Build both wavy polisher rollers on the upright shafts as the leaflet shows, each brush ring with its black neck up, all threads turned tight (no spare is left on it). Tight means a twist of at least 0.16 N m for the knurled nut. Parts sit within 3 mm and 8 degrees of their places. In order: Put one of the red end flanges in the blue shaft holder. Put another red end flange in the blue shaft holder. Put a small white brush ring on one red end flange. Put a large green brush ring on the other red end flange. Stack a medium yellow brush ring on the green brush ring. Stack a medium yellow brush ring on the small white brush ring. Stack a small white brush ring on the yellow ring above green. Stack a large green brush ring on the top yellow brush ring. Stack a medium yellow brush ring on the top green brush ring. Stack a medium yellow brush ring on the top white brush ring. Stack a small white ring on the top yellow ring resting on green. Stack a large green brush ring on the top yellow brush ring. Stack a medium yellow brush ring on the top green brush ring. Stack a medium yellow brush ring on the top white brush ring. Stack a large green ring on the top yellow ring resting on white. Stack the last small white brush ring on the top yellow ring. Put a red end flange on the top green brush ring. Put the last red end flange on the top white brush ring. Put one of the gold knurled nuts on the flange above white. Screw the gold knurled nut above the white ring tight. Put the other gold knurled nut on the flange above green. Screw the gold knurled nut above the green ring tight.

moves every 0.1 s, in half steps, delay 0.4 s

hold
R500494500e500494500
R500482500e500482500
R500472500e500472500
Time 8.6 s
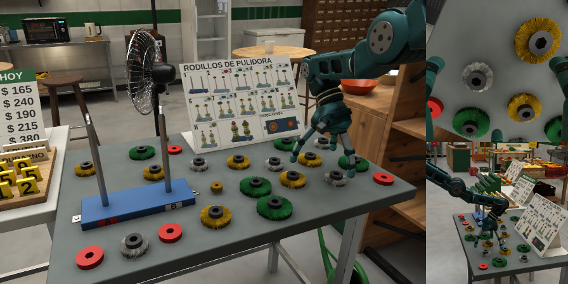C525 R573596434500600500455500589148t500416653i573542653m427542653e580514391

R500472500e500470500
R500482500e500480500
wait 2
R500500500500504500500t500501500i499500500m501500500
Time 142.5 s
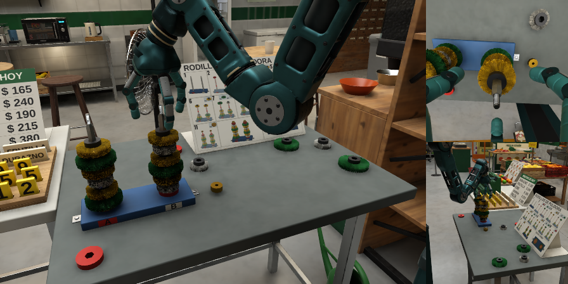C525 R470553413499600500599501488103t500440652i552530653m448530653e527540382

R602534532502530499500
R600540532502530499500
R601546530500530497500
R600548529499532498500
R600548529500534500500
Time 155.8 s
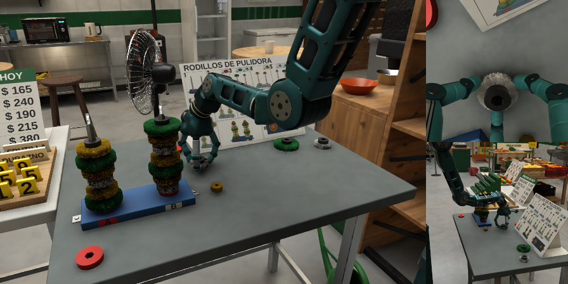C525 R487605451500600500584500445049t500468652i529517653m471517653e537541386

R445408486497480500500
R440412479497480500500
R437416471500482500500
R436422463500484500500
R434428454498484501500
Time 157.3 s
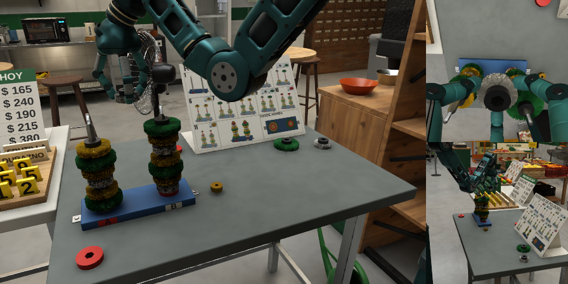C525 R447545421500600501599500489048t500468652i528516652m471517652e509528391

R482502471
R495502489498498501500
hold
R501500502
hold
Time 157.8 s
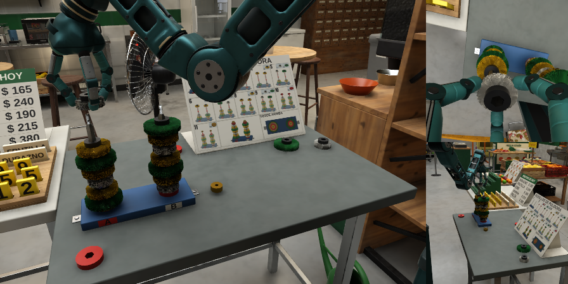C525 R435543401500600501600500506048t500468652i528516652m471517652e501526383

R500508500
R497520500
R497532500500498500500
R500536500
R503540500
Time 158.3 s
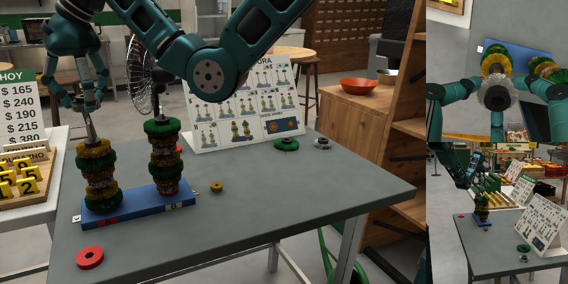C525 R435543400500600500600500507048t500468652i528516652m471517652e501526383

R501542502
R500544500
R500544500
R500532500
R502516499
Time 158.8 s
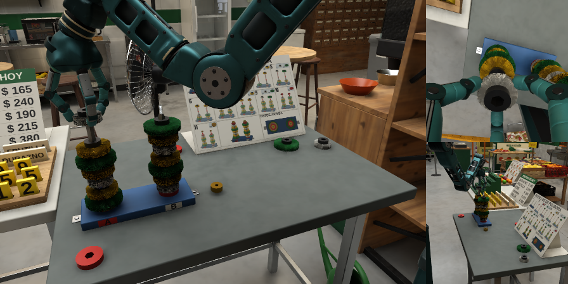C525 R434551400500600500600500508048t500468652i528516652m471517652e504529381

hold
hold
hold
R500498500t500508497i489494496m510494496
Rt500499500i499500500m501500500
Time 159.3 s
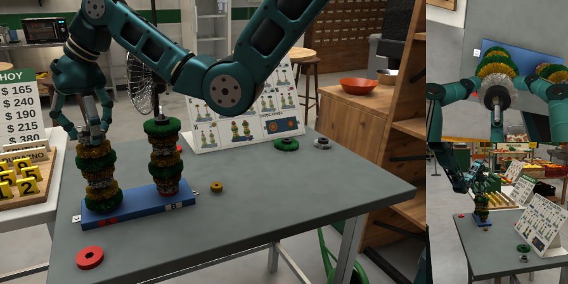C525 R434560400500600500600500508048t500468652i528516652m471517652e508531380

R498498501i501500500m499500500
Rt500499500i501501500m499501500
R500498500t500498500i501501500m499501500
R500496500t500497500i502501500m498501500
R500480500t500491500i507504500m493504500
R501462502t500487500i512507500m489507500
R508440514500496500500t500488500
R515428531500490500500
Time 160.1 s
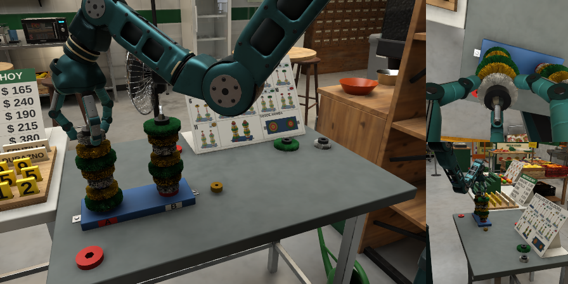C525 R434560400500600500600500508053t500466652i530517653m469518652e508531380

R525438558500490500500
R533460583499492498500
R537480595499494498500
R537492599
R539502598500496500500
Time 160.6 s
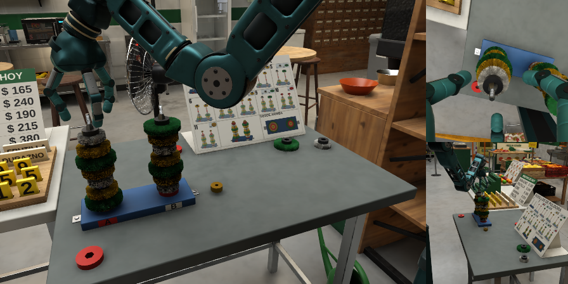C525 R435550402499600500600501510078t500453652i541524653m459524653e504528384

R539504598500494500500
R539510598502494499500
R537512599502494499500
R537514599500492500500
R536514597500492500500
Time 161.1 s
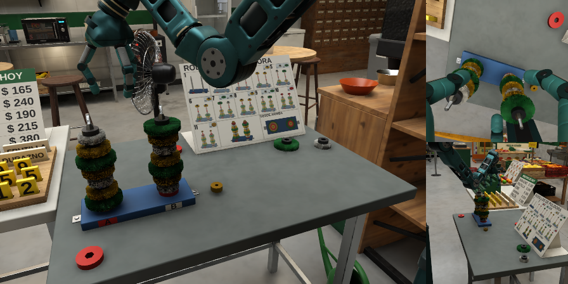C525 R445543427500600500599501516081t500451652i542524653m458524652e506523398

R538516596500490500500
R538516596501488502500
R536516590501488502500
R533514583503488500500
R526510563502490499500
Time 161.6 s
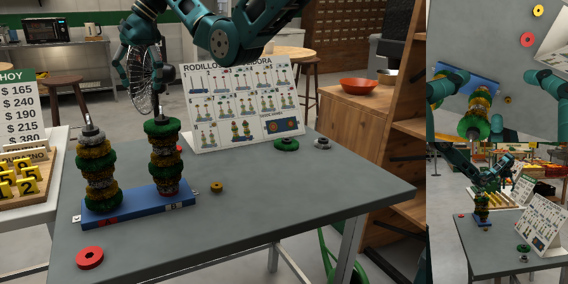C525 R455546454500600499597500523081t500451652i542524653m458524652e511517412

R516508543500492500500
R507504520
hold
hold
hold
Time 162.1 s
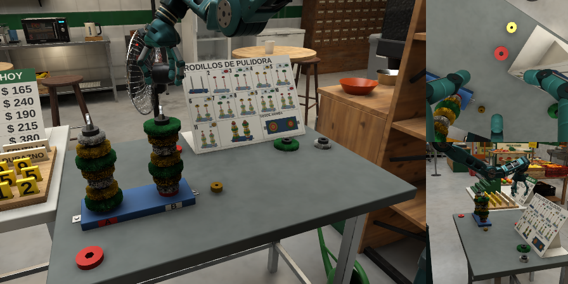C525 R464550475500600500594500533081t500451652i542525653m458524652e514504426

R500500500
R500502500
R500510500e500512500
R500522500e500524500
R500532500e500534500
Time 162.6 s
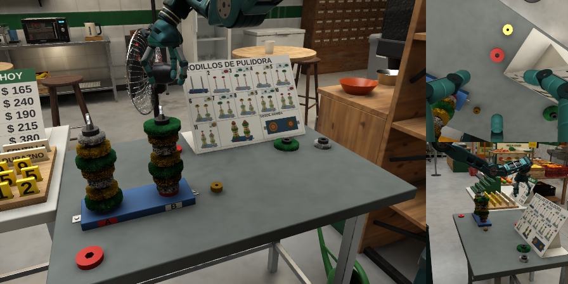C525 R465551479500600500594500535081t500451652i542525653m458524652e515501428

R500540500e500540500
R500550500e502544499
R500556500e500546497
R500548500e500544500
R500542500e500544500
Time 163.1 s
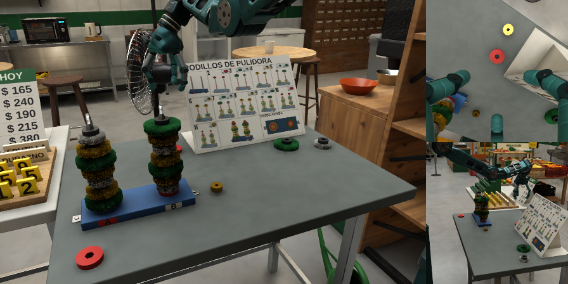C525 R465556479500600500594500535081t500451652i542525653m458524652e515506428

R500542500e500544500
R500544500e500544500
R500544500e500544500
R500544500e500544500
R500544500e500544500
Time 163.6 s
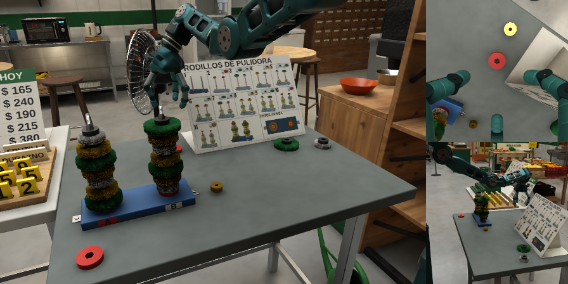C525 R465568479500600500594500535081t500451652i542525653m458524652e515517428

R500542500e500544500
R500540500e500544500
R500542500e500544500
R500544500e500544500
R500546500e499544498
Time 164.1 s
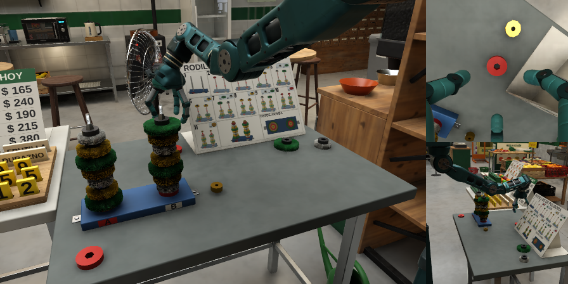C525 R465582479500600500594500535081t500451652i542525653m458524652e515529428

R500542500e500544500
R500540500e500544500
R500536500e500544500
R500528500e500538500
R500516500e500524500
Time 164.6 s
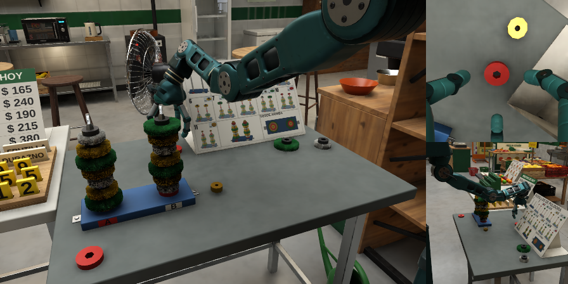C525 R465593479500600500594500535081t500451652i542525653m458524652e515541428

hold
hold
R499520498t500501500i499499500m501499500
R499540498t500507500i494497500m506497500
R499542498t500512500i490494500m510494500
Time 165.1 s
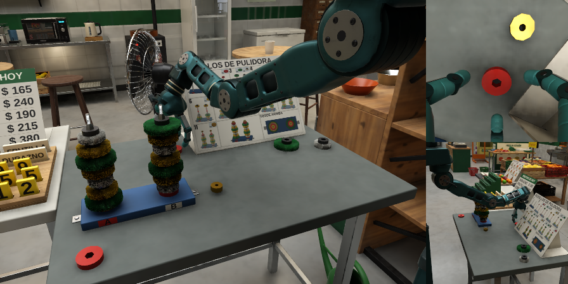C525 R465600479500600500594500535081t500451652i542525653m458524652e515551428

R500530500t500512500i490494500m510494500
R500516500t500512500i489494500m510494500
Rt500512500i489494500m511494500
Rt500512500i489494500m511494500
R499500498t500511500i489494500m511494500
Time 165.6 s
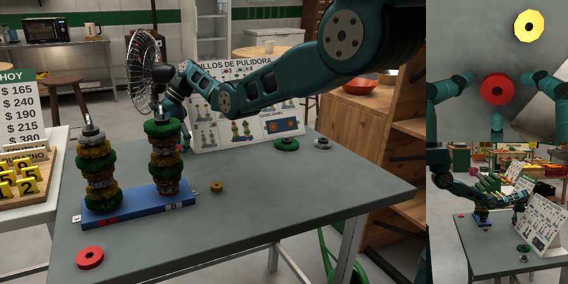C525 R465607479500600499594500535066t500459652i536521653m464521653e515552428

R500488500t500503499i495497498m505497498
R500474500t500509495i487492493m513492493
R500464500t500515492i479488488m521488488
R500468500t500517492m521488489
R500480500t500516494
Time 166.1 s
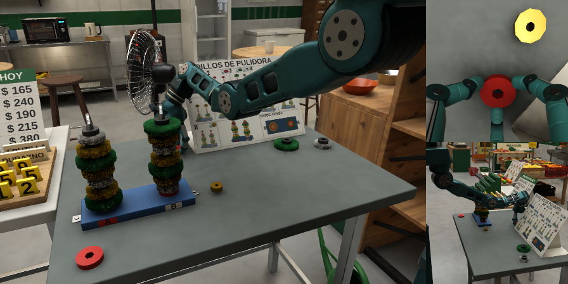C525 R465608479500600500594500535045t500471654i527516654m473516654e515552428

Rm520488491
hold
hold
R500498500
R500490500e499490498
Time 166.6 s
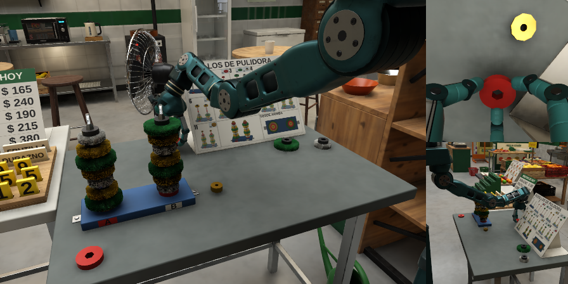C525 R465601479500600500594500535043t500471652i526515652m474515652e514551428

R500478500e499478498
R500468500e500468497
R502460499e500462500
R502450499e500458500
R500450500e500458500
R500456500e500460500
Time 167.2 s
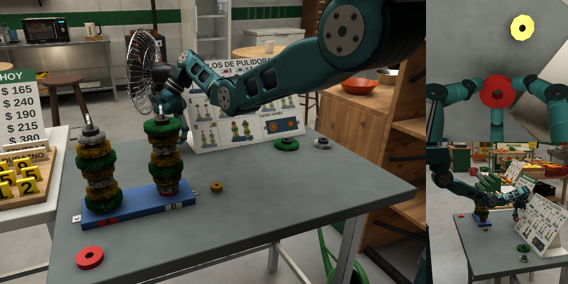C525 R465598479500600500594500535043t500471652i526515652m474515652e514549428

R499464498e499462498
R500462500e499462498
R500462500e500462500
R500462500e500462500
R500464500e499462498
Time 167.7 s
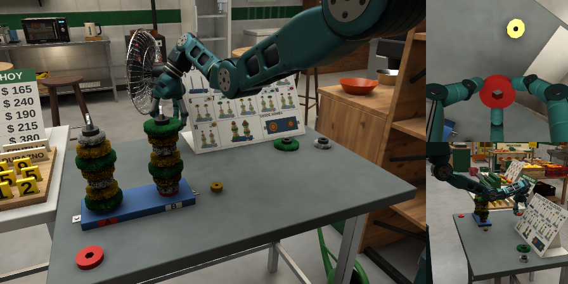C525 R465586479500600500594500535043t500471652i526515652m474515652e514538428

R500464500e499462498
R500460500e500462500
R500460500e500462500
R500462500e499464498
R502466499e500464497
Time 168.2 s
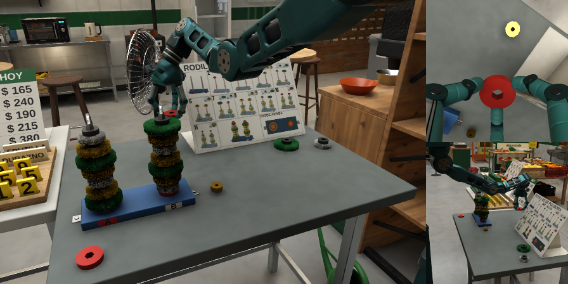C525 R465576479500600500594500535043t500471652i526515652m474515652e514528428

R502462499e500460497
R500458500e500456500
R500456500e500458500
R500458500e500460500
R500462500e499460498
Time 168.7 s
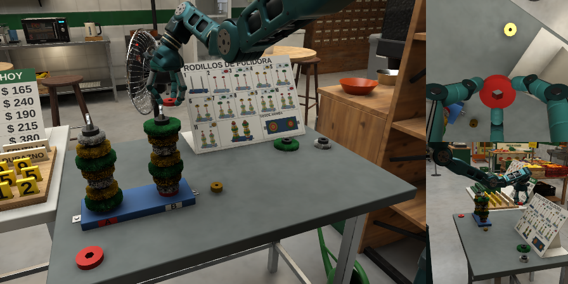C525 R465567479500600500594500535043t500471652i526515652m474515652e514518428

R500464500e499460498
R500472500e500462497
R500482500e500474497
hold
hold
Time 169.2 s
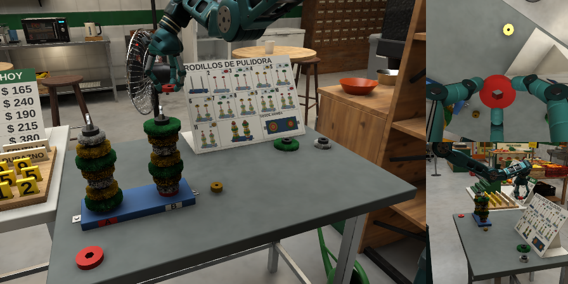C525 R465556479500600500594500535043t500471652i526515652m474515652e514507428

hold
hold
R500494480500502500500
R501488457500506500500
R505484429500510500500
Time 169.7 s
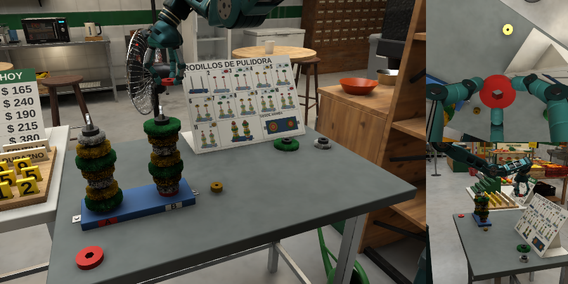C525 R465551479500600500594500535043t500471652i526515652m474515652e515502428

R507480408500514500500
R508480395500518500500
R507480391499520498500
R507482391499518498500
R507484391499516498500
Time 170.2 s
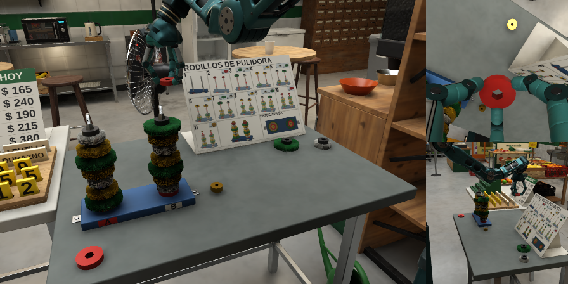C525 R465550473500600500595500532043t500471652i526515652m474515652e516511422

R507486391499518498500
R506490389497518500500
R507496394497518500500
R507500404499516498500
R506502426499512498500
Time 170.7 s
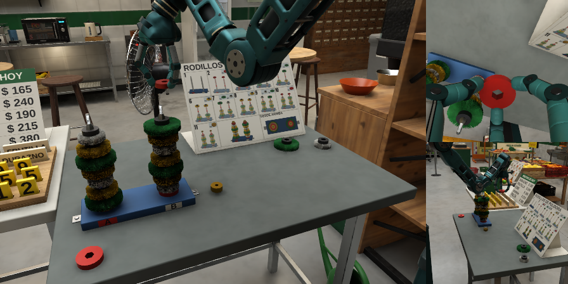C525 R468544442499600501599500516043t500471652i526515652m474515652e518527404

R502504452
R501504477497504500500
hold
hold
hold
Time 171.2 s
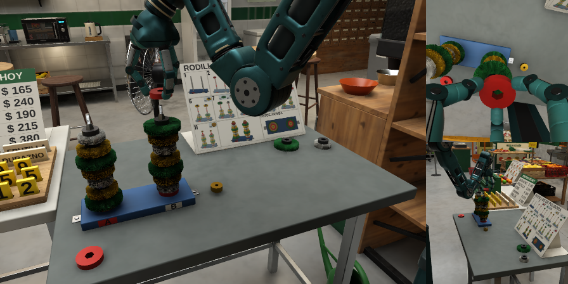C525 R470543416500600501600500501043t500471652i526515652m474515652e521535389

R499512498500498500500t500516494i481489492m520487491
R499524498500496500500m520487491
R499532498m520487491
R500536500m520487491
R500536500i480488491m520487491
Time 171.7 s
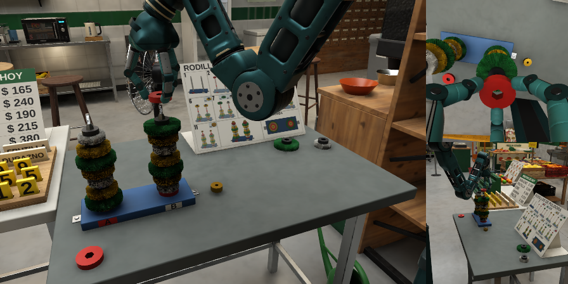C525 R470543413500600500600500499043t500471652i526515652m474515652e521536387

R500530500m520487491
R500518500m520487490
Rm520487490
Rm520487491
Rm520487491
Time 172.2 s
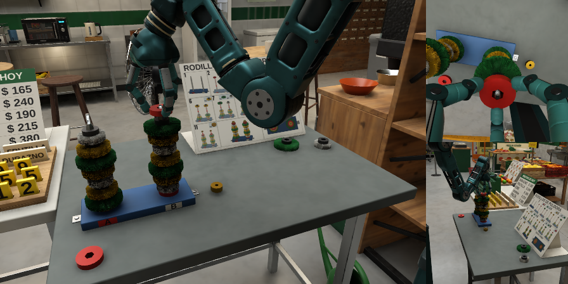C525 R469552413500600500600500501043t500471652i526515652m474515652e525539384

Rt500512496i485491494m515490494
R500498500t500504498i495497498m505497498
R500496500t500499500i501500500m499500500
Rt500499500
Rt500498500i501501500m499501500
Rt500498500i502501500m498501500
Rt500494500i505503500m495503500
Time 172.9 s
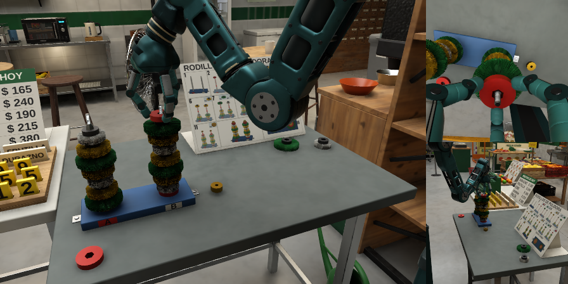C525 R469554413500600500600500501044t500471652i527515652m473515652e527539383

Rt500489500i509505500m491505500
R500496500t500485500i513507500m487507500
R499482498t500488500
R494462495500498500500
R478446479500494500500
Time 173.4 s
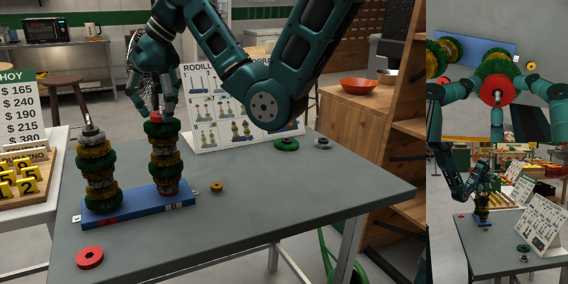C525 R469554413500600500600500501051t500467652i530517652m470517653e526539383

R459444461500492500500
R447466434500490500500t500499500
R447496417500486500500
R455528411500484500500
R464550413500484500500
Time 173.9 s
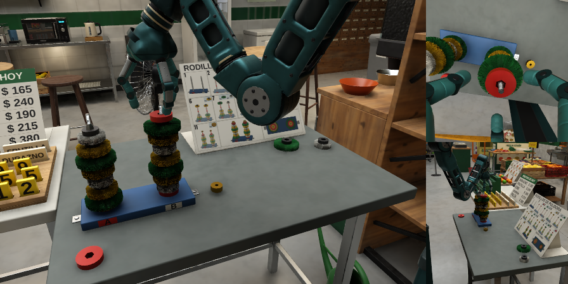C525 R467546411500600500600500503080t500452652i542524652m458524653e522537385

R471566422500482500500
R474574430498480501500
R476582436498480501500
R477586440498480501500
R476590446498480501500
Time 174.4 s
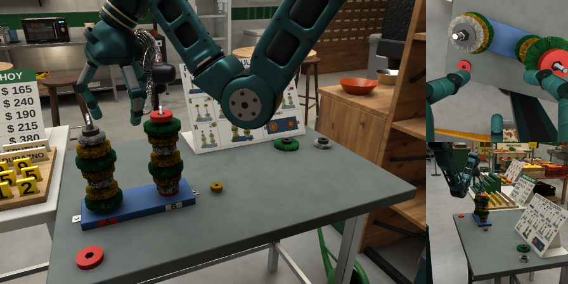C525 R455548390500600500599500515081t500451652i542524652m458524653e516537377

R475594452500478503500
R472596458500478503500
R471596467500480503500
R467592475498480501500
R467586482498482501500
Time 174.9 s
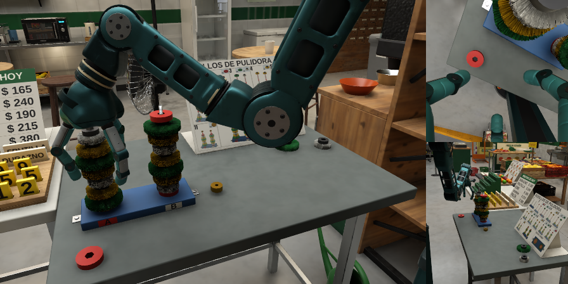C525 R448570373501600500594499533081t500451652i542524652m458524653e523540369

R473566487500486503500
R483544493500490503500
R492522499
hold
hold
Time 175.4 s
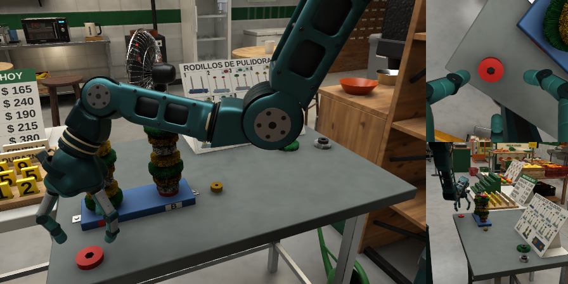C525 R440594364501600500586499550081t500451652i542524652m458524653e520540367

hold
R498518501t500503500i498499500m502499500
R498536501t500508500i493496500m507496500
R500536500t500512500i490494500m510494500
R501528502t500512500i490494500m510494500
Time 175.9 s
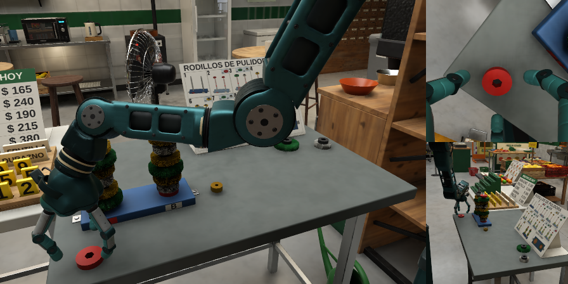C525 R438601363500600500584500554081t500451652i542524652m458524653e518539367

R501516502t500512500i490494500m511494500
Rt500512500i489494500m511494500
Rt500512500i489494500m511494500
R500498500t500505500i489494500m505497500
R500484500t500505498i493496497m508495497
